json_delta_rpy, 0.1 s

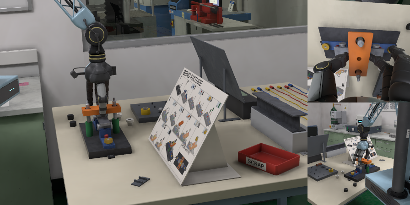R 579 6 130, 0 0 -100, -36 93 0, 51, tips 0 -37 175, 30 94 176, 0 37 178, -30 94 176. Base. Camera 1009 -1709 642, -13 95 -27, 99 12 -4

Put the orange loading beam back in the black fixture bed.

{"arm": {"grip": 0.24}}
